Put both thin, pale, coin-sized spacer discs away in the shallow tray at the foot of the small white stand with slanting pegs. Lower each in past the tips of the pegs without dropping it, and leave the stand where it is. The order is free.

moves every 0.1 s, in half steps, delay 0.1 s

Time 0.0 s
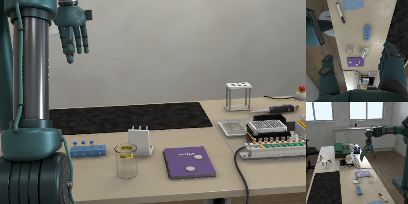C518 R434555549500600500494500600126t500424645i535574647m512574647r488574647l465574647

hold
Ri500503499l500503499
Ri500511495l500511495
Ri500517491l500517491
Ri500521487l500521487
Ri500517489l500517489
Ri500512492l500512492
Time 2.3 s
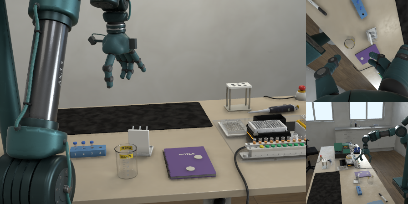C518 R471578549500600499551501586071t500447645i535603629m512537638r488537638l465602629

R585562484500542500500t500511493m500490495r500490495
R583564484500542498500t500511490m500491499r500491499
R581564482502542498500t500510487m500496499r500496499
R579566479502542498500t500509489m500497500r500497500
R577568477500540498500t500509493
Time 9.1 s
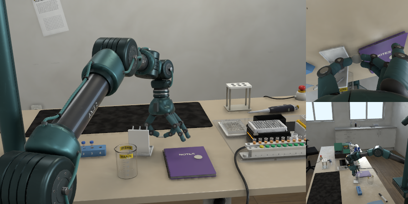C518 R502641577499597476594492466020t500479629i535589639m512516631r488516631l465589639

R471508511
R481504508498502502500
R492502503
hold
hold
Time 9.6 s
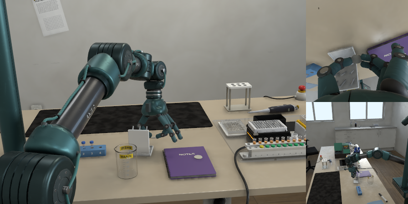C518 R496643579498596473593492464020t500479629i535589640m512516631r488516631l465589640

hold
hold
R490508499
R482518498
R476524499
R478524499
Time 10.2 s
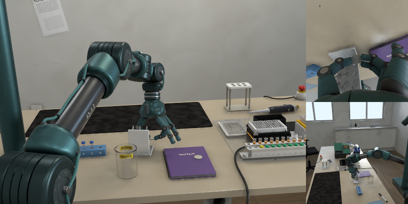C518 R494645578498596473593492464020t500479629i535589640m512516631r488516631l465589640

R478524497
R480522498
R484520498
R488516501
R492510499
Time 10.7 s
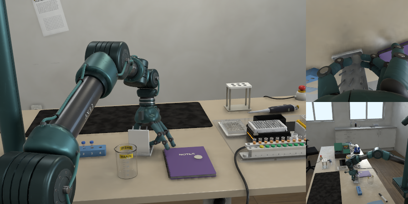C518 R489650578498596473593492464020t500479629i535589640m512516631r488516631l465589640

hold
hold
hold
Rt500501499m500499500r500499500
Rt500500499m500499500r500499500
Rt500499500m500501500r500501500
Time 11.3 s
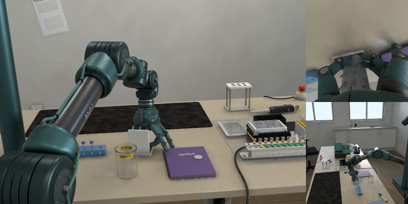C518 R489651578498596473593492464020t500479629i535589640m512516631r488516631l465589640

hold
Rt500498500m500502500r500502500
Ri500506496m500504500r500504500l500506496
Rt500499500i500510493m500503500r500503500l500510493
Ri500511492l500511492
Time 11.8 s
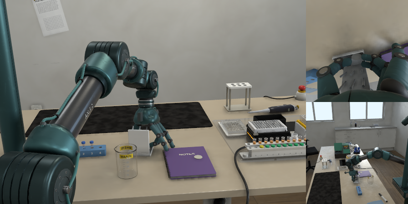C518 R489651578498596473593492464024t500477629i535591638m512519631r488519631l465591638

Ri500508493l500508493
Ri500505496l500505496
Ri500503497l500503497
hold
Ri500501499
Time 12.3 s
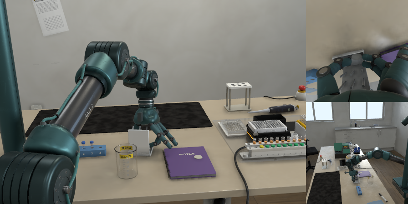C518 R489651578498596473593492464025t500477628i535602630m512520631r488520631l465602630

Rl500504497
Rl500504496
R502500500
R508492501l500504497
R516480502l500502498
R526466501l500504496
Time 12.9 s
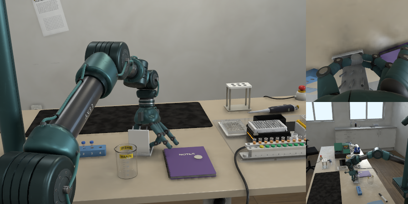C518 R490650578498596473593492464025t500477629i535603629m512520631r488520631l465601631

R536460502l500501499
R548462500502496500500l500501499
R559468495506490501500
R573478483508486501500
R584488470512480501500
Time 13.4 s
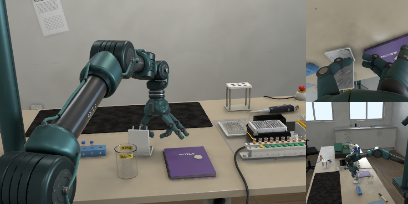C518 R500641578499597476594493468025t500477629i535603629m512520631r488520631l465602629

R586494454514476502500
R578494441518472502500
R573494432518470502500
R573494430518472502500
R566496433516474502500
